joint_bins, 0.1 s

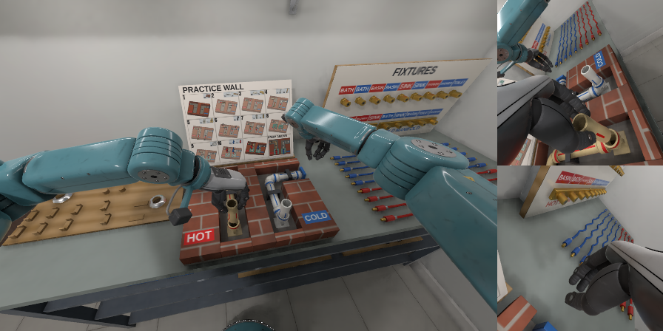R joints 89 15 -84 52 45 -102 107, 646 -251 98, -1 -3 -100, 28 -96 2, 11, tips 16 34 124, 24 60 125, 7 60 125. L joints 85 40 -77 129 68 -68 31, 390 41 149, 0 0 -100, -51 86 0, 21, tips 14 -28 124, 24 -63 126, 6 -64 126. Torso joints 298. Base. Head 0 43. Camera 155 0 508, 73 0 -68, 0 -100 0

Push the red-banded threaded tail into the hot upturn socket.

128 128 128 128 128 128 128 30 128 128 128 128 128 128 128 128 128 126 129 127 128 125 129 127 15 128 127 127 128 128 128 128 129 127 128 128 128 128 128 128
